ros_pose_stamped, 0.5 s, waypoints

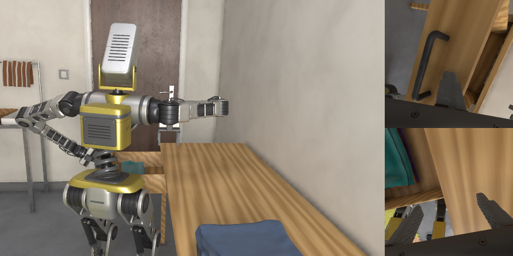R 372 -139 894, 0 0 -100, 33 -94 0, 90. L 379 256 721, 40 -71 -57, 28 -50 82, 0. Base. Camera -1101 -529 1363, 96 17 -24, 19 -98 5
right_pose: {position: {x: 0.3716, y: -0.1392, z: 0.8935}, orientation: {x: -0.986, y: -0.169, z: 0.001, w: 0.001}}
right_gripper: {position: 0.0899}
left_pose: {position: {x: 0.3785, y: 0.2560, z: 0.7211}, orientation: {x: 0.857, y: 0.226, z: 0.117, w: 0.447}}
left_gripper: {position: 0.0000}
base: {forward: 0.0000, left: 0.0000, turn_left: 0.000}

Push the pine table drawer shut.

right_pose: {position: {x: 0.3715, y: -0.1391, z: 0.8935}, orientation: {x: -0.986, y: -0.170, z: 0.000, w: 0.003}}
left_pose: {position: {x: 0.3852, y: 0.2376, z: 0.7215}, orientation: {x: 0.858, y: 0.225, z: 0.117, w: 0.447}}
base: {forward: 0.0000, left: 0.0000, turn_left: 0.001}
